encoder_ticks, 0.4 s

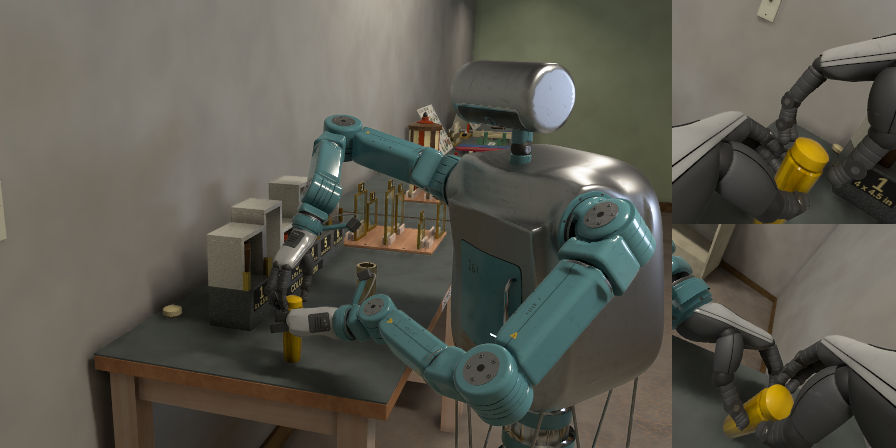R joints 129 59 -126 129 65 -46 52, 470 -192 120, -1 0 -100, 87 48 -1, 46, tips 15 16 124, 21 77 126, 4 77 125. L joints 60 12 -82 101 -5 -40 134, 472 -186 79, 0 -92 -38, -100 0 -2, 34, tips 15 -21 125, 21 -71 125, 4 -70 125. Torso joints 238. Base. Camera 883 1066 612, -36 -90 -25, -93 37 1
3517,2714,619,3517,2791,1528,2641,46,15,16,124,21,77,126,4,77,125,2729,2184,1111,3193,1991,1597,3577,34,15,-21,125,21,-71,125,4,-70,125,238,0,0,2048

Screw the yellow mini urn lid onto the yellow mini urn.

3416,2740,730,3370,3235,1568,1870,46,15,16,124,21,77,126,4,78,125,2728,2184,1112,3193,1990,1598,3575,19,14,-39,121,21,-59,122,4,-66,124,237,0,0,2048
